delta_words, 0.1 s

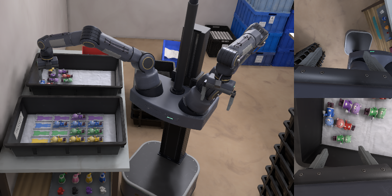R -478 1066 1600, 0 100 0, 93 -1 38, 81. L 377 809 1119, 0 100 0, -87 0 50, 110. Base. Camera 1184, 6 59 81, 100 -9 0

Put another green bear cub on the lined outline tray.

R left 4 down 41 away 5 cw 8 L right 0 B500500500
